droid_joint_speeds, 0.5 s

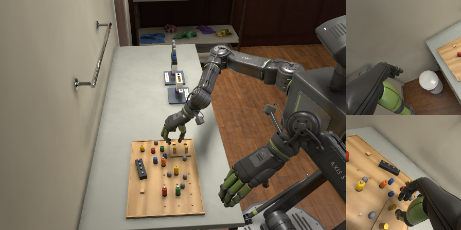R joints 85 60 -95 116 48 -72 76, 499 -261 89, 0 -1 -100, 98 -20 0, 27, tips 15 26 124, 23 68 125, 6 68 125, -10 40 66, -21 39 60. L joints 99 53 -61 114 77 -102 55, 456 224 336, 0 0 -100, -100 0 0, 96, tips 15 12 123, 21 -106 124, 4 -106 125, -13 -107 122, -28 -104 102. Torso joints 340. Base. Camera 758 646 949, -21 -76 -61, -96 28 -1

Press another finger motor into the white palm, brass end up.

[-0.10, -0.01, -0.03, -0.03, -0.11, 0.06, 0.05, 0.72, 0.000, 0.000, 0.000, 0.000, 0.000, 0.000, 0.000, 0.000, 0.000, 0.000, 0.000, 0.000, 0.000, 0.000, 0.000, 0.00, 0.00, 0.00, 0.00, 0.00, 0.00, 0.00, 0.00, 0.000, 0.000, 0.000, 0.000, 0.000, 0.000, 0.000, 0.000, 0.000, 0.000, 0.000, 0.000, 0.000, 0.000, 0.000, 0.000, 0.000, 0.000, 0.000]
